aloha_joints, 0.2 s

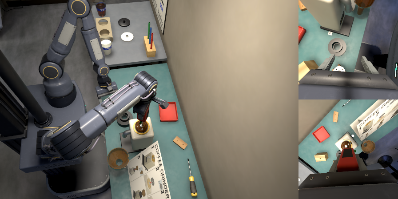R joints 8 25 38 89 -33 83 -109, 453 -140 389, 0 1 -100, -57 -82 -1, 42. L joints -2 34 6 138 28 3 79, 314 68 148, 9 -43 -90, -98 -19 0, 84. Torso joints 576. Base. Camera 338 -600 1281, 15 50 -85, 98 -20 5
[-0.029, 0.598, 0.107, 2.402, 0.491, 0.053, 1.373, 0.76, 0.140, 0.431, 0.671, 1.548, -0.568, 1.452, -1.907, 0.38, 0.576, 0.000, 0.000, 0.000]

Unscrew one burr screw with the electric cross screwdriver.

[-0.028, 0.599, 0.107, 2.402, 0.491, 0.052, 1.373, 0.76, 0.138, 0.433, 0.671, 1.543, -0.568, 1.455, -1.907, 0.29, 0.576, 0.000, 0.000, 0.000]
